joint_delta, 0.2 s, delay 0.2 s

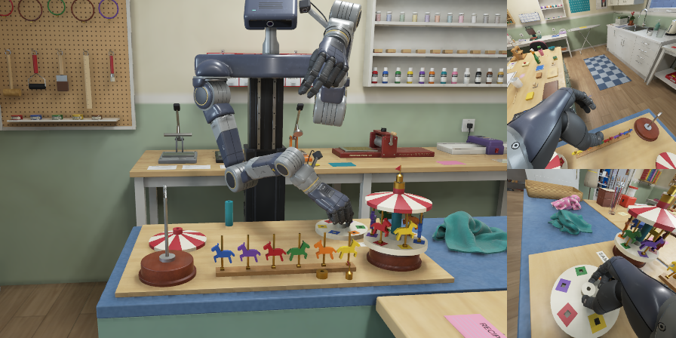R joints -45 29 19 78 24 -75 -12, 439 161 43, -28 31 -91, 70 71 3, 13, tips 15 28 125, 15 67 126, 6 43 74, -10 40 66, -21 39 60. L joints -15 89 6 51 9 -96 27, 666 -5 434, 0 -50 -87, -100 0 0, 47, tips 15 -16 125, 24 -78 125, 7 -78 125, -10 -41 66, -21 -39 60. Torso joints 633. Base. Camera 1675 -220 470, -97 10 -21, 10 100 1

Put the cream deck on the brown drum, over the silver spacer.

R501505498511497486508487t502521493i503480493m500500495r500500495l501501495 L500500500501500500500501t500500500i500500500m500500500r500500500l500500500 B500500500
